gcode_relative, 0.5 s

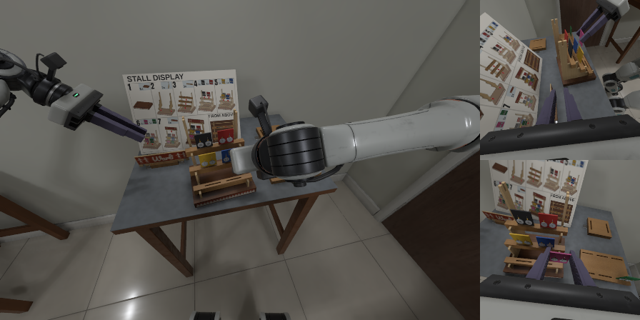R 485 -16 936, 70 20 -69, 28 -96 0, 47. L 544 301 972, 15 -69 -70, -98 -22 0, 20. Base. Head 1 44. Camera 152 1 1247, 72 1 -69, 1 -100 0

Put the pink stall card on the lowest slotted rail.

T1 G91 G1 X-26.7 Y91.8 Z-21.2 A-0.1 B0.6 C1.1 S35.9
